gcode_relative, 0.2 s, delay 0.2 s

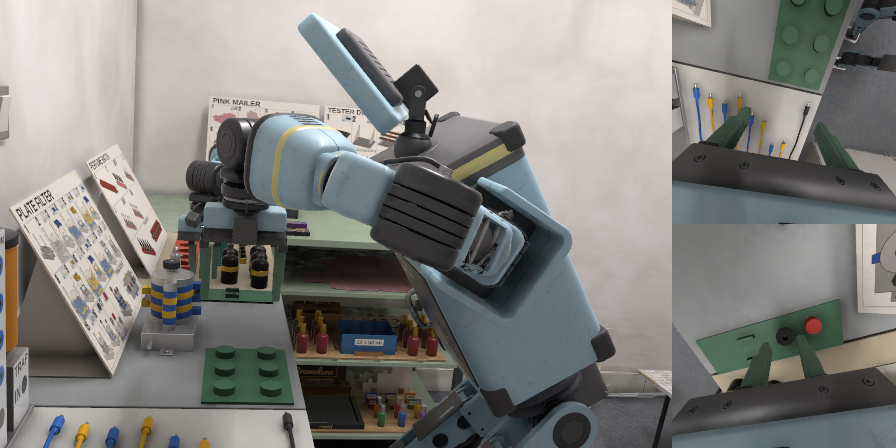R 509 -251 58, 0 0 -100, 100 -6 0, 36. L 441 273 186, 0 0 -100, -100 1 0, 88. Base. Camera 467 1206 484, -16 -97 -20, -99 14 9

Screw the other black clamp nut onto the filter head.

T1 G91 G1 X-0.2 Y-0.6 Z0.2 A0.1 B0.1 C0.2 S35.8
